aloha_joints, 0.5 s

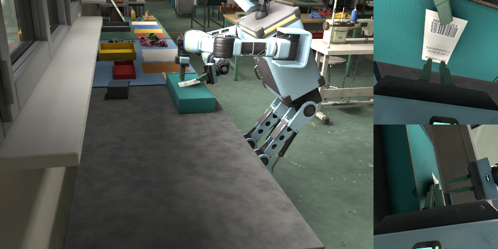R joints 102 31 -115 132 -26 -73 19, 451 1 102, 81 55 -19, 23 -1 97, 0. L joints 121 10 -94 80 90 -86 -111, 547 5 121, 7 0 -100, 1 100 0, 20. Torso joints 394. Base. Camera 893 1990 710, -17 -90 -40, -98 18 2
[2.113, 0.182, -1.641, 1.404, 1.573, -1.497, -1.932, 0.18, 1.786, 0.541, -2.013, 2.307, -0.449, -1.266, 0.336, 0.00, 0.394, 0.000, 0.000, 0.000]

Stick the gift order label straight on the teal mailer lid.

[2.080, 0.170, -1.651, 1.372, 1.568, -1.491, -1.951, 0.07, 1.786, 0.541, -2.014, 2.308, -0.450, -1.266, 0.336, 0.00, 0.394, 0.000, 0.000, 0.000]
